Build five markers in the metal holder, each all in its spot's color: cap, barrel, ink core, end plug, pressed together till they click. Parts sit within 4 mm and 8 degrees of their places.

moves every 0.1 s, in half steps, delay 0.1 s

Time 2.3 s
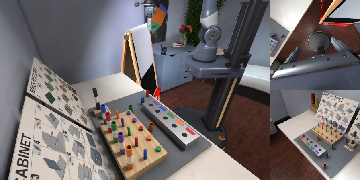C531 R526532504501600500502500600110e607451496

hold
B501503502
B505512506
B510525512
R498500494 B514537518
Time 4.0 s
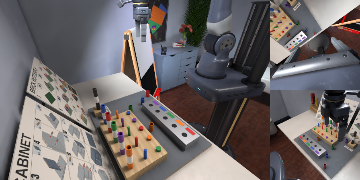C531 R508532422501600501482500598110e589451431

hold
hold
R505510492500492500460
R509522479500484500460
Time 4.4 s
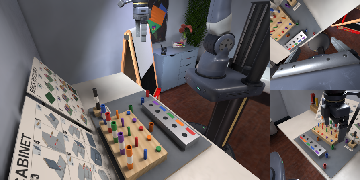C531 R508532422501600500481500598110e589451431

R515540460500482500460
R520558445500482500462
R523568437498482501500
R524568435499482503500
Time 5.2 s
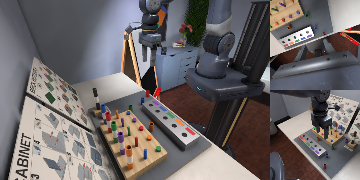C531 R517556399500600501455499589060e585453425

R510524477498490501500
R506514487
R502508495
hold
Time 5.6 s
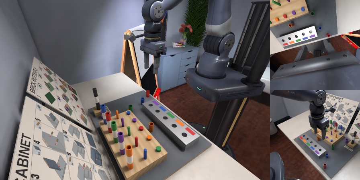C531 R519561394500600501450499586060e583454422

R501500502
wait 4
R501498504
hold
hold
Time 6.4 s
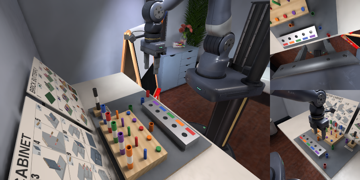C531 R519561395500600500450500587060e583454422

hold
R499508515499500498473
R500520532
R500546549501500497500
R500570560
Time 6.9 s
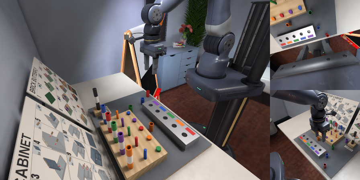C531 R519565399501600500450500586046e582454422

R499584563
R498588561
R498588555
R499586548
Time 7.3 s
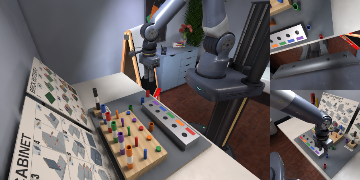C531 R518583412502600500450501586033e571458424

R500574539
R500558528
R501540514
R502524506
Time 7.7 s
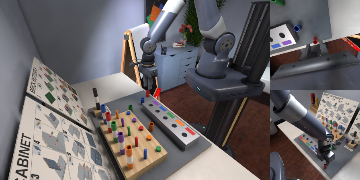C531 R518598419502600500450501586033e559465425

R501510504
hold
hold
hold
R502510499
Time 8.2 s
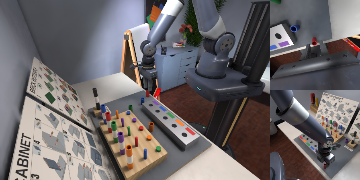C531 R518601420502600500450500586033e556467425

R502522499499500503500
R502524499
R503518501
R503510501
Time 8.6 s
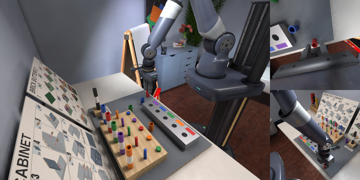C531 R518605420501600500450500586033e553469425

hold
R500500500
R500500500500500500467
hold
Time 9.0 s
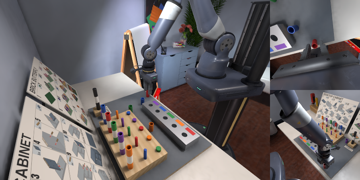C531 R518606420501600500450500586033e552470425

hold
hold
hold
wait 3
R504486494
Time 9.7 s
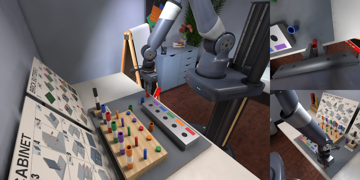C531 R518606420501600500450500586018e552470425

R509472479
R517460455
R525454432
R530456416499500498500
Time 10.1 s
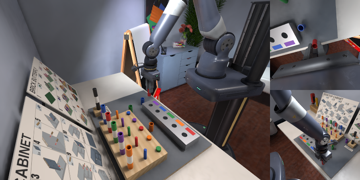C531 R521600413500600500450500586018e557466422

R533464408
R534472405
R535478403
R535482401
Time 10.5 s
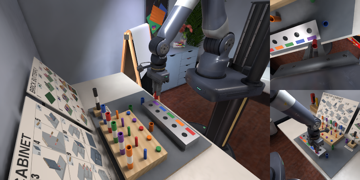C531 R528592392501600501450500586018e567462414

R535486403
R535490403
R533494403
R535498403
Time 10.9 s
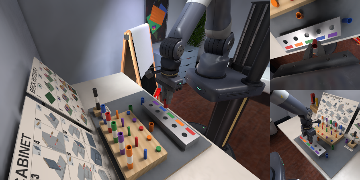C531 R536590371501600501450500586018e573462404

R535502403
R533508408
R531512415
R525516432
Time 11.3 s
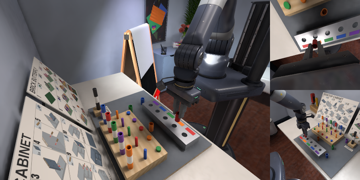C531 R543591350501600501450499586018e576466393

R519518450
R510518470
R506516487
R501510497
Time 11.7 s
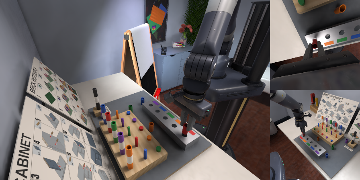C531 R547595340501600501450500586018e576470385

R501504502
hold
hold
hold
R500502504
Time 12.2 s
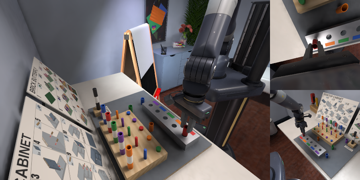C531 R547596340501600501450500586018e576471384

R500504506
R500508504
R501512502
R501516502
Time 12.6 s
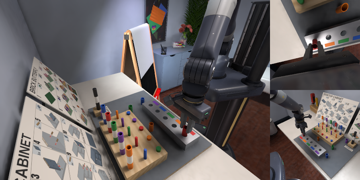C531 R547598340501600501450500586018e575472384

R501518502
R501518502
R501516502501498502500
R501512502
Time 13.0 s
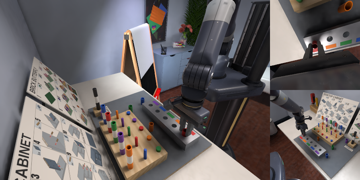C531 R547602340501600501450500586018e574474381

R501508502500500500500
hold
hold
hold
R501498502500500500514
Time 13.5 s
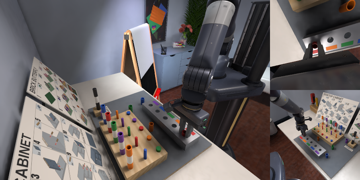C531 R547603341501600501449499586018e573475380

hold
hold
hold
hold
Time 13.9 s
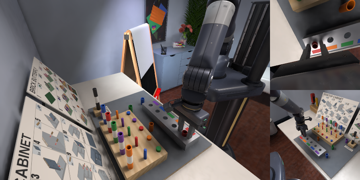C531 R547603341501600501449499586032e573475380

hold
R489496494
R474490489
R458486492
R446484504
R433484526
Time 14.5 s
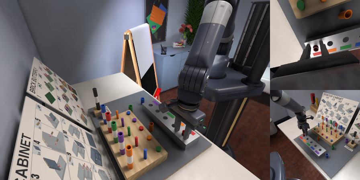C531 R541602339501600501449499586032e571476380

R426486546
R429488555
R436492555
R447498546
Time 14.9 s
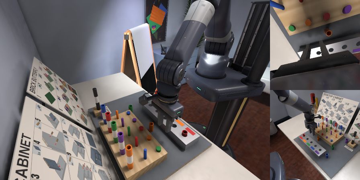C531 R526599346501600501449500586032e564476386

R461504537
R477508524
R490508513
R498506505
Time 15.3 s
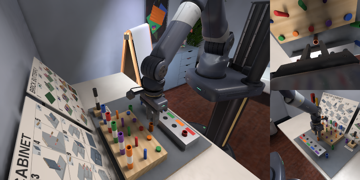C531 R517600354501600501449500586032e559477390

R501502502
hold
hold
R503510501
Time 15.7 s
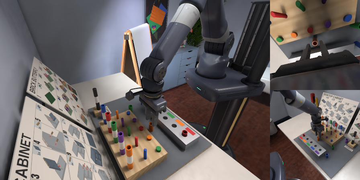C531 R516601354501600501449499586032e558478390

R503522503498502501500
R503524501
R501518502
hold
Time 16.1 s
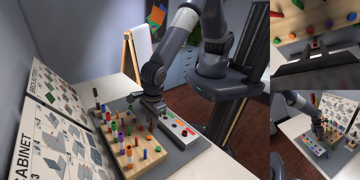C531 R517605354501600500450500587032e557480389

hold
R501498502500500500467
hold
R501500502
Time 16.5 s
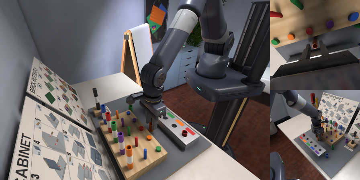C531 R517606354501600501450500587027e556481388

hold
hold
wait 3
R503484503
R509468501
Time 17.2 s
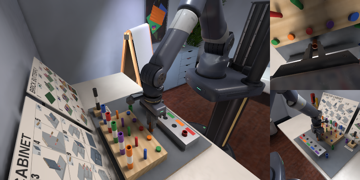C531 R517606354501600501450500587019e556481388

R532454498
R557450497
R575458495
R579474493
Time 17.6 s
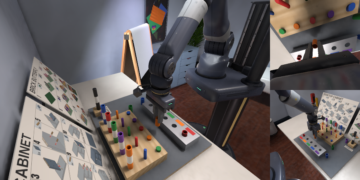C531 R525596354500600501450500587019e563474391

R569488495
R554498496
R533506498
R517510500
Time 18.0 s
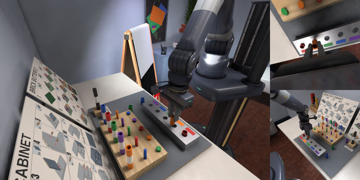C531 R539595352500600501450499587019e572469391

R507508502
R501504502
hold
R501500502
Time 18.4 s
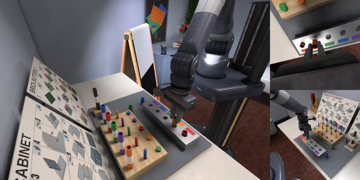C531 R540596352501600501450500587019e572469390

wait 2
R499500503500498500500
R500504504
R501508504
R501512502
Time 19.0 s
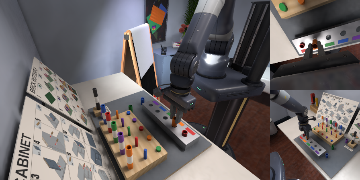C531 R540597352501600501449500586019e572469390

R501516502
R501518502
R501518502
R501516502
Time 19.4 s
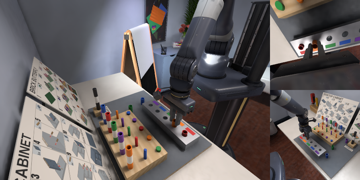C531 R540600352501600501449500586019e570471388

R501512502
R501506502
R501502502
hold
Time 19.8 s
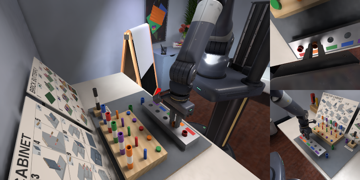C531 R540603352501600501449500586019e569473386

hold
R501498502500500500514
hold
hold
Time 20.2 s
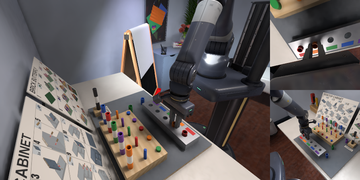C531 R540604352501600501449500586024e569473386

hold
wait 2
R488496496
R472490489500498500500
R454486492
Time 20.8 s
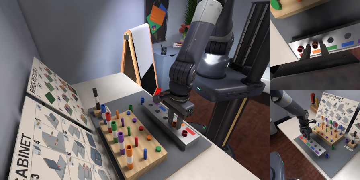C531 R539603352501600501449500586033e569473386

R442484505500496500500
R431482531
R425482555500496500500
R425486568500496500500
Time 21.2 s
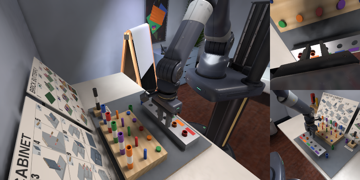C531 R527600353501600501447500585033e564475389

R427488571500496500500
R430490574501496502500
R431492576501496502500
R435496575500496500500
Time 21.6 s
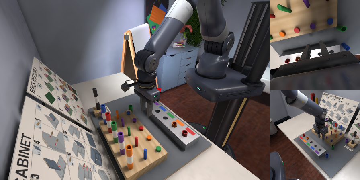C531 R510598368501600501444500583033e556475398

R441500568
R453506557500498500500
R463510544
R478514526
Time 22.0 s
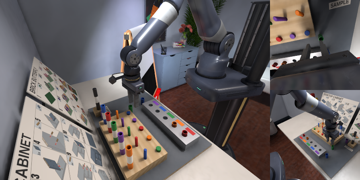C531 R497598382502600500443501582033e549477406

R492514512
R499508503
hold
hold
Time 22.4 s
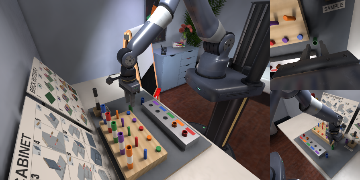C531 R494601385502600501442501582033e546480407

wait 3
R503498501
hold
R503498501
hold
hold
R501510502
R501522502
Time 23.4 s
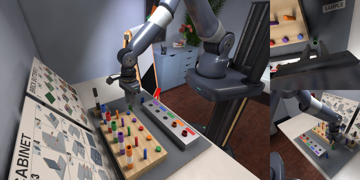C531 R494601385501600501442500582033e546480407

R501524502
R501518502
R501510502
hold
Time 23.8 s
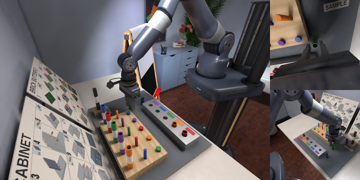C531 R494606385502600501442500582033e544482406

hold
R503498501500500500467
hold
hold
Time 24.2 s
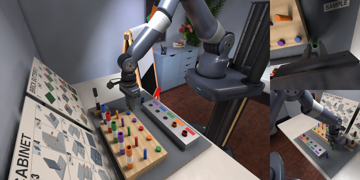C531 R494606385502600501442500582023e544483406

hold
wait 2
R506488500
R517476494498502501500
R538468481499504503500
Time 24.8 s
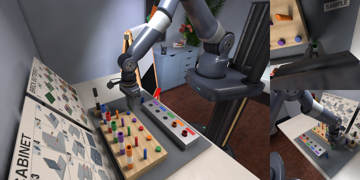C531 R494605385502600501442500582018e544482406

R561466468500504500500
R575468460502504499500
R580472458500504500500
R582476457500504500500
